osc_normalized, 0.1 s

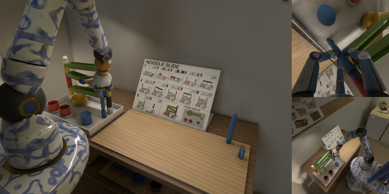R 482 135 145, 23 35 -91, 82 43 37, 15, tips 0 -15 145, 13 7 145, -15 8 146. Base. Camera -151 -484 554, 78 45 -44, 50 -87 0

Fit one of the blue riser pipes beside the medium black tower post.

[0.004, 0.001, -0.010, 0.000, 0.000, 0.000, 0.99, 0.000, 0.000, 0.000, 0.000, 0.000, 0.000, 0.000, 0.000, 0.000, 0.000, 0.000, 0.000]
